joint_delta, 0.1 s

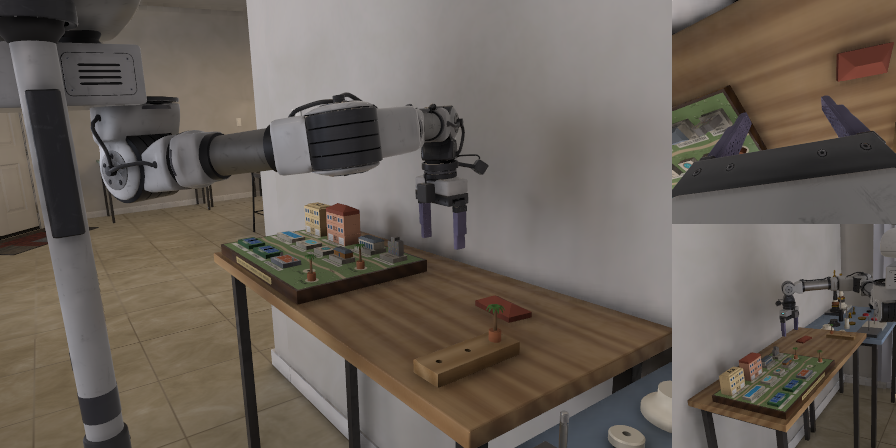R joints 62 96 -89 96 94 -88 41, 765 -129 929, 4 0 -100, -12 -99 0, 99. Torso joints 632. Base. Camera 97 -851 1178, 49 84 -21, 86 -51 -5

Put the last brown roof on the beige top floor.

R530484481464487511438500 B500500500
